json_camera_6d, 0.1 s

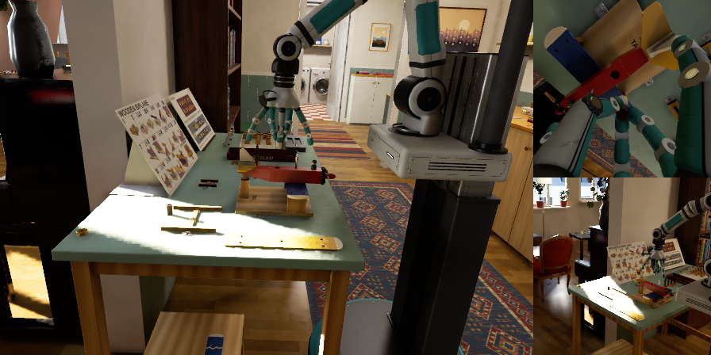R 39 -122 1093, -7 93 36, 0 -36 93, 8, tips 0 -11 147, 89 -29 145, 7 10 147, -7 10 147, -89 -29 145. Base. Camera 455, 4 -94 -34
{"arm": {"position": [0.039, -0.122, 1.093], "rotation": [-0.998, -0.063, -0.022, 0.003, -0.363, 0.932], "gripper": 0.008, "thumb": [0.000, -0.011, 0.147], "index": [0.089, -0.029, 0.145], "middle": [0.007, 0.010, 0.147], "ring": [-0.007, 0.010, 0.147], "little": [-0.089, -0.029, 0.145]}, "base": [0.000, 0.000, 0.000]}

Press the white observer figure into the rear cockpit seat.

{"arm": {"position": [0.036, -0.083, 1.085], "rotation": [-0.998, -0.064, -0.022, 0.003, -0.354, 0.935], "gripper": 0.000, "thumb": [0.000, 0.000, 0.140], "index": [0.090, -0.029, 0.144], "middle": [-0.001, 0.002, 0.141], "ring": [0.001, 0.002, 0.141], "little": [-0.090, -0.029, 0.145]}, "base": [0.000, 0.000, 0.000]}
